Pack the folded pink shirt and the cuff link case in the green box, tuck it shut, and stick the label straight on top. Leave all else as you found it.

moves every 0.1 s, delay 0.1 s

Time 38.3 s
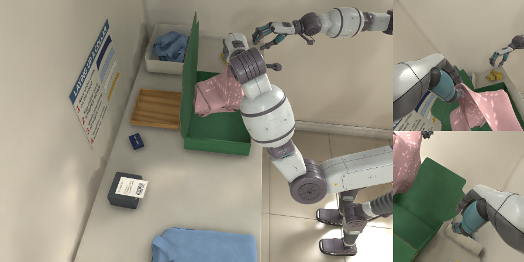C553 R582759578430571491430429491035t521530653i530585654m506586655e750745604 L536694483494591541513542410014t521459652i530425654m505424654e593738386

L501499544501511500500e491471508
L500499545501509500500e491469509
L499500545501508500500e493475519
L499502544501507500500e496485531
L499501543502506500500e499489535
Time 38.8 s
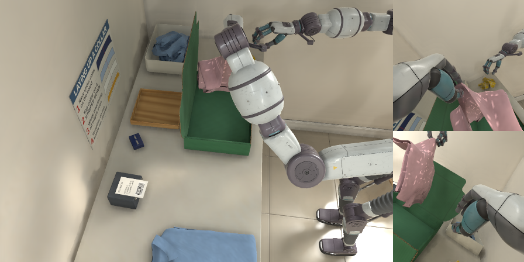C553 R582759578430571491430429491035t521530653i530585654m506586655e750746604 L536694506502591541496541409014t521459652i530426654m505424654e588724396

L500500536501505500500
L500500528501504500500
L500500518501503501500
L500499510
L500498504
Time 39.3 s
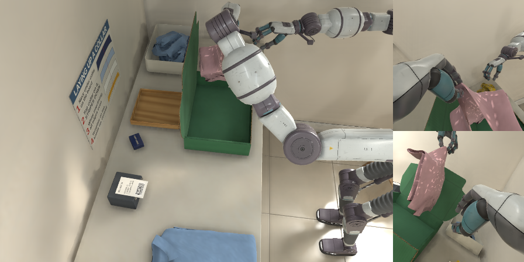C553 R582759578430571491430429491035t521530653i530585654m506586655e750745604 L536695522506591542488542410014t521459652i530426654m505424654e589719408

hold
hold
hold
L500503502501500500500
L501507506
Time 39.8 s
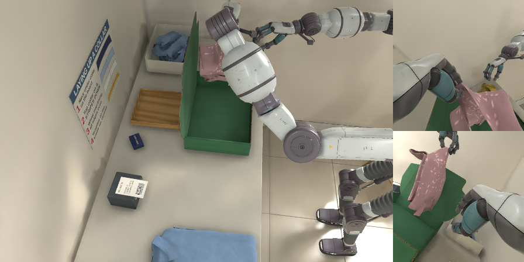C553 R582759578430571491430429491035t521530653i530585654m506586655e750745604 L536695522505591542488542410014t521459652i530426654m505424654e589720408

L501515511502500499500
L501521516503500499500
L501529520504500499500
L502531521505500500500
L502533515505500500500
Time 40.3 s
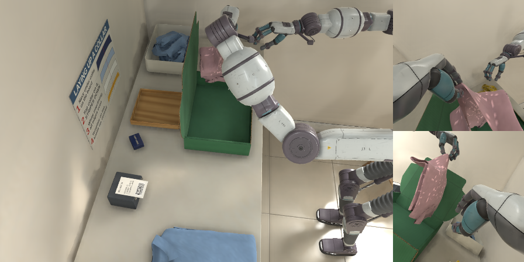C553 R582759578430571491430429491035t521530653i530585654m506586655e750745604 L537706530506589546489546412014t521459652i530426654m505424654e592729413

L501532507506500499500
L499531497506500499500e508530492
L498531488507500499500e509531486
L497530479508500499500e511535482
L496531473508500499500e513536480
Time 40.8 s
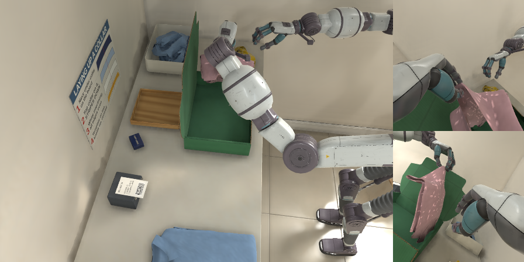C553 R582759578430571491430429491035t521530653i530585654m506586655e750745604 L537723531507583555489556418014t521459652i530426654m505424654e597746408

L496533471508500499500
L496531469508500499500
L497534469507500499500
L496535469507500499500
L496534469506501499500
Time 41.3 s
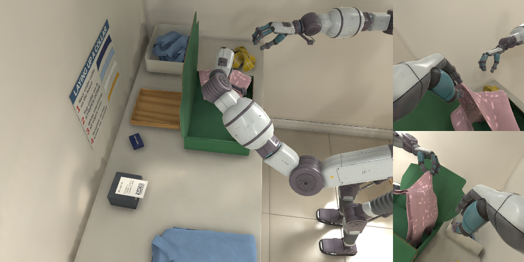C553 R582759578430571491430429491035t521530653i530585654m506586655e750745604 L535740515508575566490567426014t520460652i530426654m505424653e605764397

L496536469506501499500
L496536470505500499500
L496537472504500499500
L496535475503501499500e512514487
L497536478502501500500e510511488
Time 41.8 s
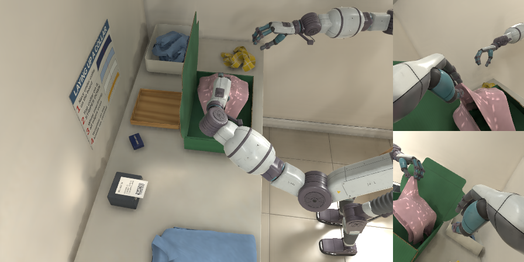C553 R582759578430571491430429491035t521530653i530585654m506586655e750745604 L532759499509568573491574433014t520460652i530426654m505424653e614775390

L497537480501500500500
L498536481
L498536483498500500500
L498534485497500500500t501481495i500514495m501504499
L498532488496500500500
